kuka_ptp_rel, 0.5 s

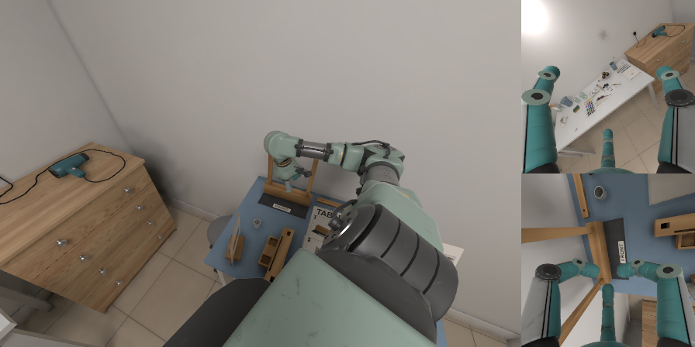R joints 18 72 -25 109 99 -126 1, 358 -553 231, -5 -36 -93, 37 86 -35, 29, tips 0 -22 133, 20 11 132, -19 11 133. L joints 157 25 67 117 -35 -145 7, 215 592 665, 95 9 -30, 8 -100 -4, 142, tips 0 82 147, 71 -41 147, -71 -41 147. Torso joints 487. Base. Head -48 43. Camera 79 -62 789, 49 -55 -68, -74 -67 0

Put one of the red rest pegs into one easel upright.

R: PTP_REL {A1 -4.31, A2 4.14, A3 -3.72, A4 -1.48, A5 4.48, A6 -3.29, A7 -12.22}
